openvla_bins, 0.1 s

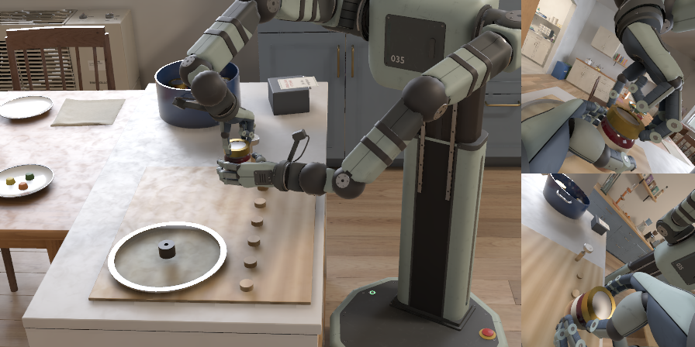R -52 -62 1681, 3 86 51, 57 -43 70, 50, tips 13 10 104, 20 73 105, 5 71 105, -8 36 47. L -49 -29 1697, -43 -30 85, 90 -24 36, 71, tips 13 2 104, 18 -81 105, 3 -81 105, -11 -82 102. Base. Camera 1792, -5 -87 -49

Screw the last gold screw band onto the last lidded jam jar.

128 128 128 128 128 128 111 128 128 128 128 128 128 128 128 128 128 128 128 128 128 128 128 128 128 224 128 128 128 128 128 128 128 128 128 128 128 128 128 128 128
